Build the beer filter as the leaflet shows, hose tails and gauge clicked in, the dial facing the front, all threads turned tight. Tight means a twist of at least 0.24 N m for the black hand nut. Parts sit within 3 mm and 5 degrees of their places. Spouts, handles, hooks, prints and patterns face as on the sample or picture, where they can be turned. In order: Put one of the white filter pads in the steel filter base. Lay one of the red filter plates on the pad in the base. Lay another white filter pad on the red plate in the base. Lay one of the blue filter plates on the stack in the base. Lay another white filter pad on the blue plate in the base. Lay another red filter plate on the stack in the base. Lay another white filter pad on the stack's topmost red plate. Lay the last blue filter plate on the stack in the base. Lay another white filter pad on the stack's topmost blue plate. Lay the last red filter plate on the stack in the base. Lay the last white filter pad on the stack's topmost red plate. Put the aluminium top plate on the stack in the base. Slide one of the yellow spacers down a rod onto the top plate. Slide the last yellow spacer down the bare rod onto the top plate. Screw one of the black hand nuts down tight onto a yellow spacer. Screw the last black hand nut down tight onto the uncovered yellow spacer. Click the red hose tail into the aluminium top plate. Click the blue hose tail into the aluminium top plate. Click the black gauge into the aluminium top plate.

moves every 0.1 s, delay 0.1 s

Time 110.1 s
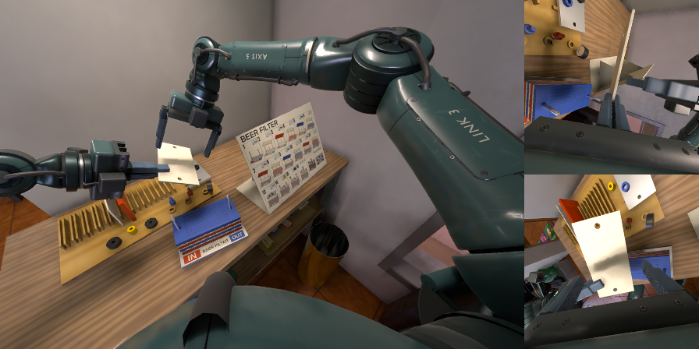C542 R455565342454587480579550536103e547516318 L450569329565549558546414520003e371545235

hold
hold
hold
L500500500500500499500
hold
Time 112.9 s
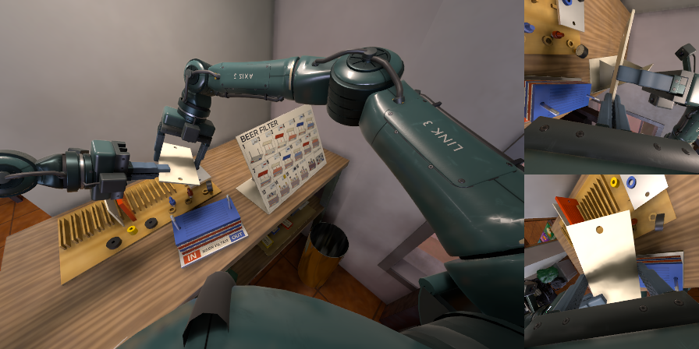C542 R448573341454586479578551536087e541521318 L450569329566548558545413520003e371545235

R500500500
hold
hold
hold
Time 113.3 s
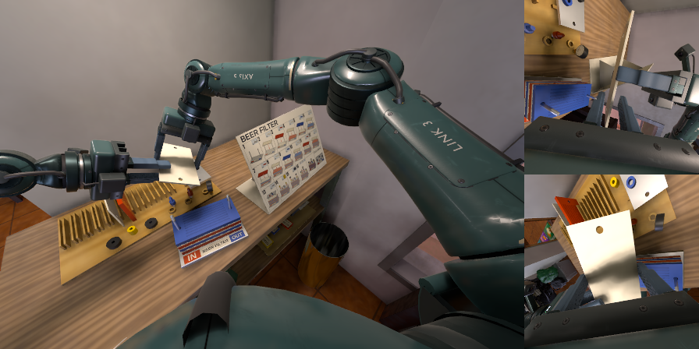C542 R449573341454586479578551536087e541521318 L450569329566548558545413520025e371545235

L500499499
L496496496
L490494493500500501500
R501501498501497500500 L481495491498499504500
R502502497502494499500 L474499492496498507500
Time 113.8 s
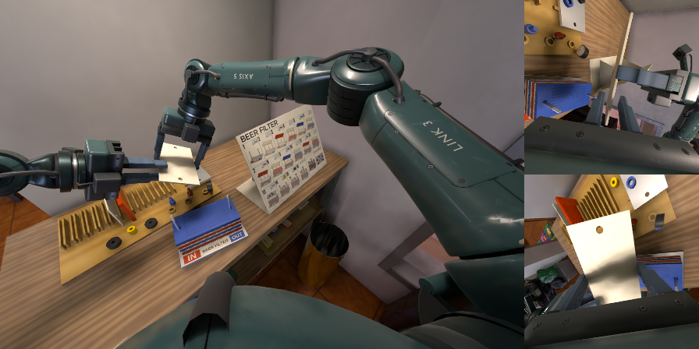C542 R448573341454586479578551536087e541521318 L448568328566549558546414521025e371544232

R504504495504489498500 L470507499493497510500
R505505493506485498500 L469516506491496513500
R507506492506483498500 L469521510489495515500
R507506491506482498500 L470521511489494516500
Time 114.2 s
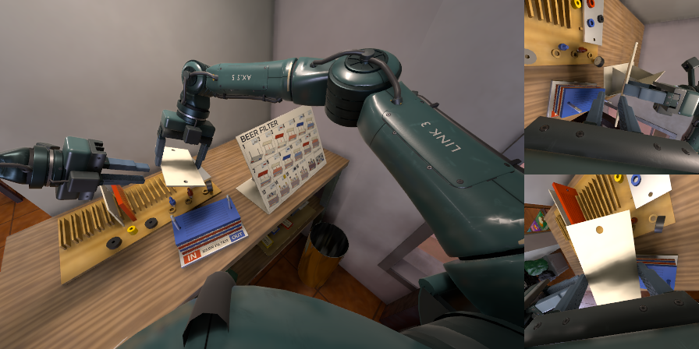C542 R450574339459588478573547550087e540521318 L436571327556562555556423530025e370543230

R507506490507481498500 L470521511489494516500
R507506491507481498500 L469521510490494516500
R507506492507481498500 L469521510490495516500
R507506492506481497500 L469520510490495516500
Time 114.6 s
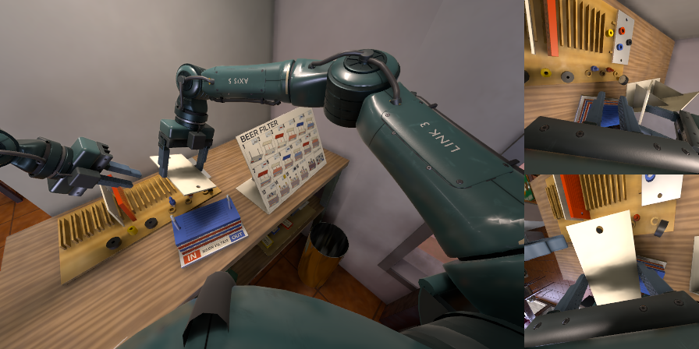C542 R453577335468592477558539572087e540522318 L423580331535580548569443545025e371542237

R507506491506481497500 L469520510490495516500
R507506491507482498500 L469519509490494516500
R507506492507482498500 L469519509489494516500
R507506493506481498500 L470518509489495516500e508496525
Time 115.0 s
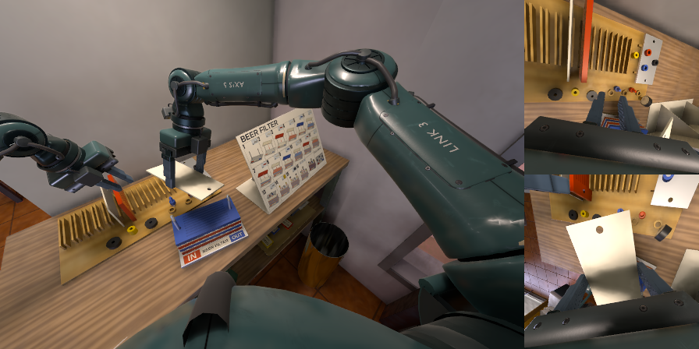C542 R456579332477595478537529588087e539521318 L410588336512592537575467557025e374542246

R507506492506481497500e498499499 L470518509490495515500e510495524
R507506492507482497500e498496498 L473516508491495514500
R507506492507481498500e498495498 L479512505493496511500
R506506493506481498500e499495498 L487507504496498507500
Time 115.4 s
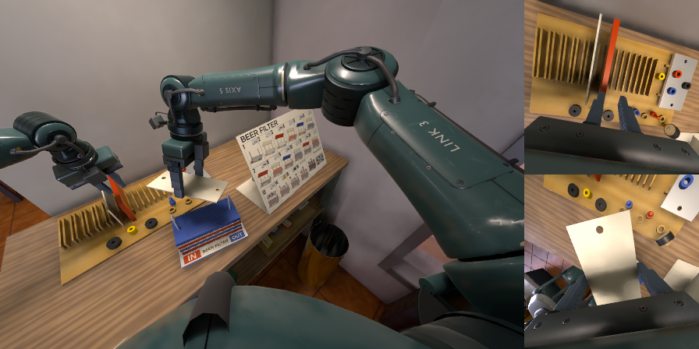C542 R459582329486598483513519597087e538520317 L398596339489597523575493566025e378540256

R507506493506481498500
R507506492507482497500
R507505493507482498500 L500500500500500501500
R506506493507481498500
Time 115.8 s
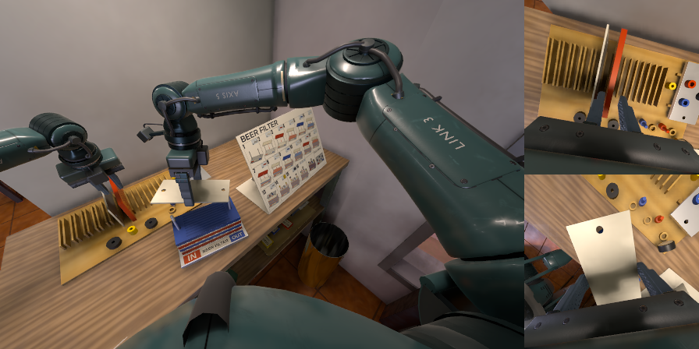C542 R461585326493599489486510599087e538518317 L395598340483597519574500567025e379540259

R506506494506482498500 L500500500
R505507493506483498500
R504509495505486498500
R503511496503490499500
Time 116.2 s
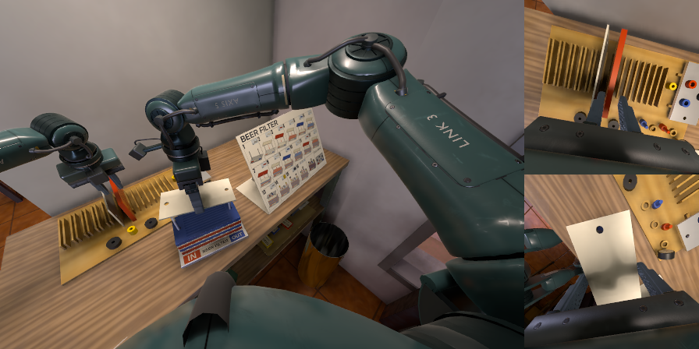C542 R464587323498600498461501592087e538517317 L395598340482597519574500567025e379540259

R502510498
R501507500501499500500
R500504500
hold
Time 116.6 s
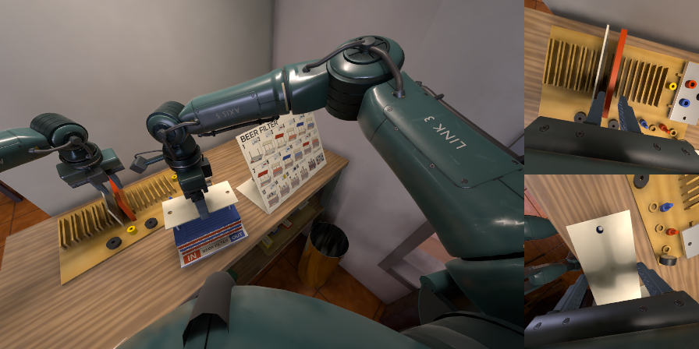C542 R465591322499600501453499588087e538518317 L395598340482596519574500567025e379540259

hold
hold
R500500500
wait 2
R500501500 L500503500
R500502500 L500507499
R499503500 L499513499
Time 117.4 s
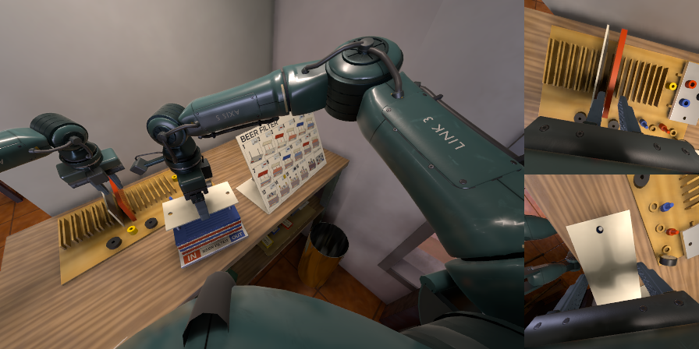C542 R465592322499600501453499588087e538518317 L395598340482596519574500567025e379540259

R499505500 L499518499
R500510500 L500520499
R500515500 L500518499
R500521500 L500513500
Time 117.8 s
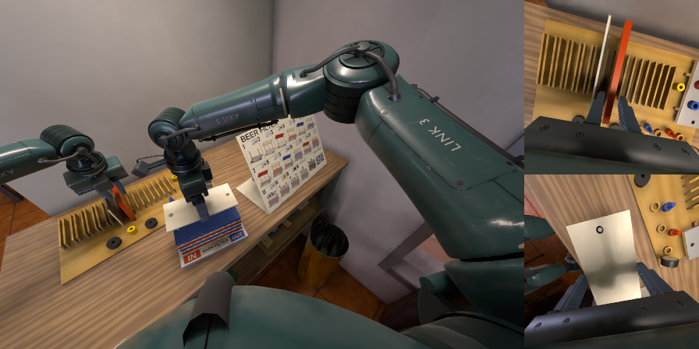C542 R464594322499600501453499588087e538520317 L394605340482597519574500567025e379543259

R500525500 L500508499500500500482
R500524500 L500503500
R500520500
R500513500
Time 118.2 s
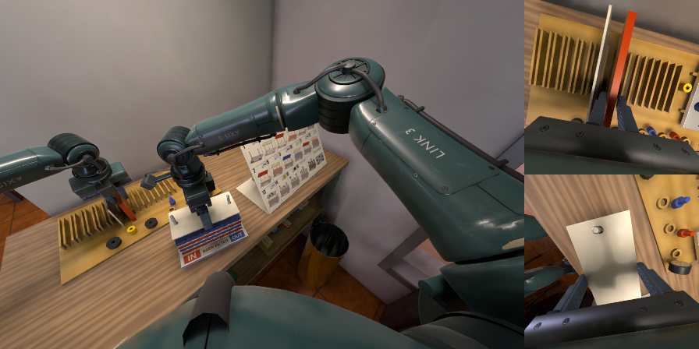C542 R464603322499600501453499588087e536525318 L394608340482597519574500567015e379544259

R500507500501500500517
hold
hold
hold
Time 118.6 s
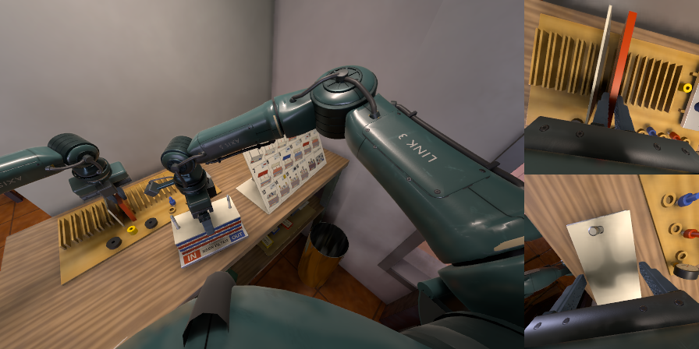C542 R464607322499600502453498588099e536527318 L394608340482596519574500567011e379544259

hold
L500496500
R500499500 L500490500
R500493501499501500500e500495499 L500480500
